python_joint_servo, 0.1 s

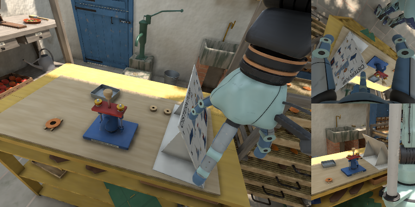R joints 44 5 110 4 63 -135, 297 -274 327, -1 1 -100, 0 100 1, 142, tips 0 -82 147, 71 41 147, -71 41 147. Torso joints 314. Base. Camera 114 -155 547, 77 4 -63, 14 -98 11
arm.servo_j([0.763, 0.085, 1.916, 0.062, 1.093, -2.362])
arm.gripper.move(0.142)
arm.move_thumb(0.000, -0.082, 0.147)
arm.move_index(0.071, 0.041, 0.147)
arm.move_middle(-0.071, 0.041, 0.147)
torso.move(0.314)
base.move(0.000, 0.000, 0.000)

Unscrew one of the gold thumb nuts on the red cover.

arm.servo_j([0.764, 0.086, 1.915, 0.062, 1.093, -2.362])
base.move(0.020, 0.027, -0.035)
